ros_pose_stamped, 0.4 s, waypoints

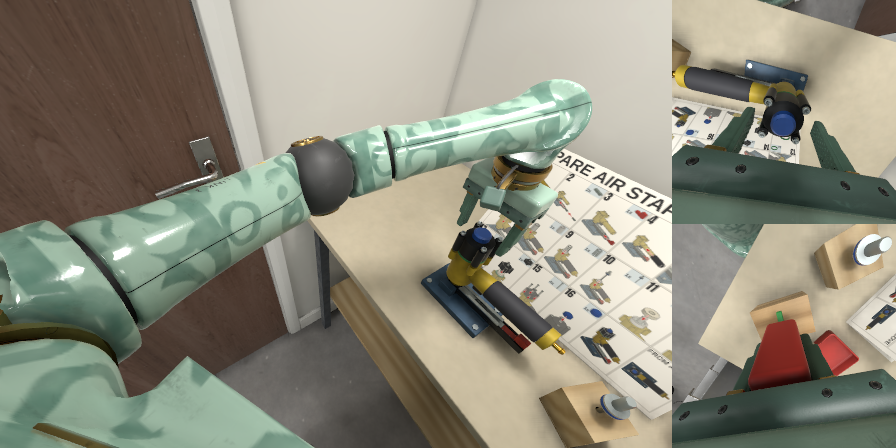R 312 -383 161, -1 0 -100, 93 38 -1, 42. L 542 -25 197, -1 0 -100, 48 88 -1, 72. Base. Camera 129 39 571, 60 33 -73, 49 -87 0
right_pose: {position: {x: 0.3122, y: -0.3829, z: 0.1611}, orientation: {x: -0.557, y: -0.830, z: 0.003, w: 0.004}}
right_gripper: {position: 0.0418}
left_pose: {position: {x: 0.5417, y: -0.0255, z: 0.1965}, orientation: {x: -0.247, y: -0.969, z: 0.002, w: 0.002}}
left_gripper: {position: 0.0724}
base: {forward: 0.0000, left: 0.0000, turn_left: 0.000}

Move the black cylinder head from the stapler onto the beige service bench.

right_pose: {position: {x: 0.3127, y: -0.3839, z: 0.1567}, orientation: {x: -0.557, y: -0.830, z: 0.001, w: 0.003}}
right_gripper: {position: 0.0320}
left_pose: {position: {x: 0.5426, y: -0.0265, z: 0.1668}, orientation: {x: -0.247, y: -0.969, z: 0.002, w: 0.002}}
